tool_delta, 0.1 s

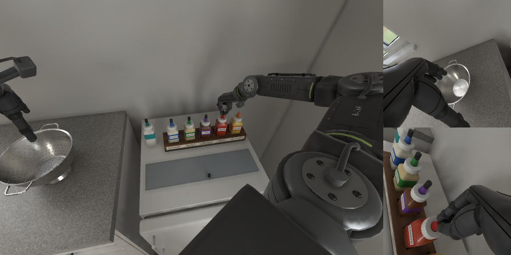R 142 514 571, 0 100 0, -77 0 64, 3, tips 12 29 105, 20 43 106, 5 47 105, -8 34 50, -18 33 45. L -329 242 238, 0 100 0, 67 0 -75, 81, tips 13 10 103, 18 -89 104, 3 -90 105, -11 -90 102, -24 -88 86. Base. Head -42 47. Camera 690, 0 73 68, 100 0 0

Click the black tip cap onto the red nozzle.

R501500503500500500497t501504499i499499500m500497499r500501499l500500499 L500500500 B500500500 E500499
